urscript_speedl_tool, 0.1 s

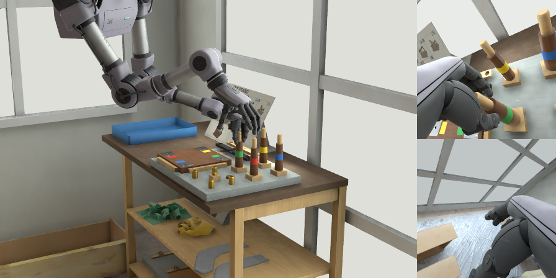R 88 481 1869, 0 100 0, 94 0 -35, 96, tips 15 -12 123, 26 105 124, 5 106 125, -16 106 122, -40 102 103. L 124 708 2543, 0 100 0, -59 0 -81, 28, tips 15 -25 124, 22 -68 126, 5 -68 125, -11 -40 66, -27 -38 59. Base. Camera 1716, 0 27 96, 100 0 0

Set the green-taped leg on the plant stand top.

speedl(in_tool([0.000, 0.000, 0.000, 0.00, 0.00, 0.00]), a=5) # right
rq_move(0) # right
set_thumb([0.000, 0.000, 0.000]) # right
set_index([0.000, 0.000, 0.000]) # right
set_middle([0.000, 0.000, 0.000]) # right
set_ring([0.000, 0.000, 0.000]) # right
set_little([0.000, 0.000, 0.000]) # right
speedl(in_tool([0.000, 0.006, 0.017, 0.00, 0.00, 0.00]), a=5) # left
rq_move(199) # left
set_thumb([0.000, 0.029, 0.000]) # left
set_index([-0.003, 0.034, 0.001]) # left
set_middle([0.000, 0.035, 0.001]) # left
set_ring([0.000, 0.000, 0.000]) # left
set_little([0.000, 0.000, 0.000]) # left
set_base([0.000, 0.000, 0.00])
